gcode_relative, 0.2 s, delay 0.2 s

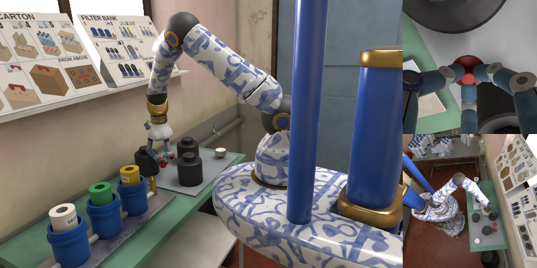R 540 12 89, 2 -1 -100, -60 -80 0, 11, tips 0 -15 145, 11 6 146, -11 5 145. Base. Camera -276 679 541, 64 -70 -32, -75 -66 -5

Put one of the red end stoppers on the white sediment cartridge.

G91 G1 X-10.5 Y32.3 Z33.4 A0.2 B0.3 C4.4 S0.0
